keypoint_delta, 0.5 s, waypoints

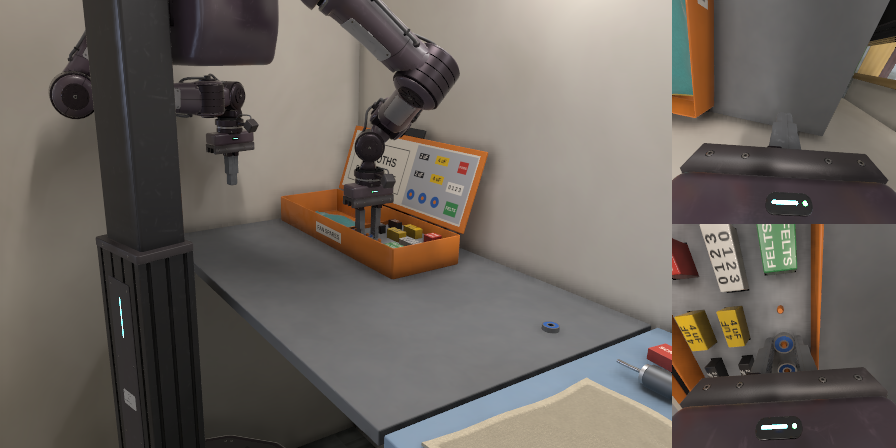R 76 423 1345, -1 100 0, -86 0 -51, 28. L -259 326 1476, 0 100 0, -76 0 -65, 0. Base. Camera 1278, 0 29 96, 100 -1 0

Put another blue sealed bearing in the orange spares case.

R501500499513500507487500492 L501500501496501497503501503 B500500500
